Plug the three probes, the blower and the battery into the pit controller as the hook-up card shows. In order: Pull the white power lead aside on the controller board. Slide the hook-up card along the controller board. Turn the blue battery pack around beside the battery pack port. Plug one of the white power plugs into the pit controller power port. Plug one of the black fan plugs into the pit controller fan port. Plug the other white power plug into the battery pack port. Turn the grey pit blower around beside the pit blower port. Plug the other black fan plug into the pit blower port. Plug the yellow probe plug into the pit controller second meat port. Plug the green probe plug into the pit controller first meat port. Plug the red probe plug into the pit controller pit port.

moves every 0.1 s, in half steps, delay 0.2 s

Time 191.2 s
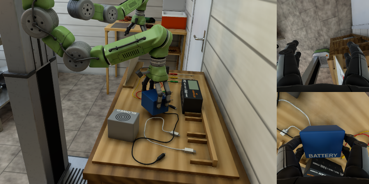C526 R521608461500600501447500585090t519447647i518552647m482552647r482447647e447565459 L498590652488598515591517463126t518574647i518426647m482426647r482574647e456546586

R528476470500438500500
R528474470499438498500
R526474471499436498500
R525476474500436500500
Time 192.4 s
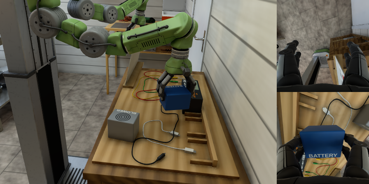C526 R539596446500600500405500469090t519447647i518552647m482552647r482447647e465549453 L498590652488598515591517463126t518574647i518426647m482426647r482574647e456546586

R525474483501436497500
R525474483501436497500
R524474486500438500500
R524474486500438500500
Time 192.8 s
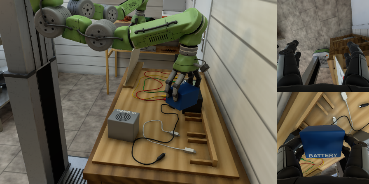C526 R545592442499600500429500429090t519447647i518552647m482552647r482447647e471543451 L498590652488598515591517463126t518574647i518426647m482426647r482574647e456546586

R521476487500438500500
R518478487499442498500
R515482490501454497500
R512492492501466497500
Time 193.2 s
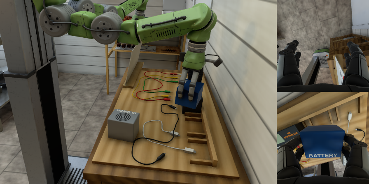C526 R551589440499600500467499406090t519447647i518552647m482552647r482447647e476536450 L498590652488598515591517463126t518574647i518426647m482426647r482574647e456546586

R508514494500480500500
R509532496500492500500
R510546497500498500500
R510548497
